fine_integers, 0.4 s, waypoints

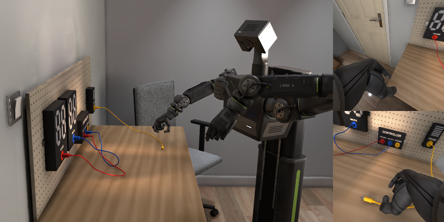R 270 -460 69, 21 41 -89, 84 -54 -5, 13, tips 14 21 90, 14 57 91, 5 36 63, -9 34 56, -18 33 50. L 418 233 281, 1 -55 -84, -87 -41 26, 13, tips 12 -21 104, 13 -57 105, 6 -36 62, -8 -34 55, -18 -32 50. Base. Camera 1065 1226 654, -42 -87 -24, -90 43 3
26958,-46005,6857,-24739,-13421,-5750,1302,1441,2118,9031,1446,5744,9133,535,3615,6250,-861,3365,5551,-1772,3326,4977,41841,23327,28124,22567,-13222,4056,1258,1220,-2140,10423,1252,-5707,10531,568,-3608,6226,-840,-3392,5525,-1795,-3227,4952,0,0,0

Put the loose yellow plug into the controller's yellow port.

28450,-41440,-129,-23763,-15216,-5953,1314,1442,2098,9033,1448,5750,9129,535,3616,6261,-869,3387,5495,-1820,3329,4918,41849,23321,28132,22574,-13230,4062,1268,1236,-2177,10509,1217,-5665,10535,564,-3604,6231,-849,-3471,5477,-1759,-3235,4895,-3,-9,0
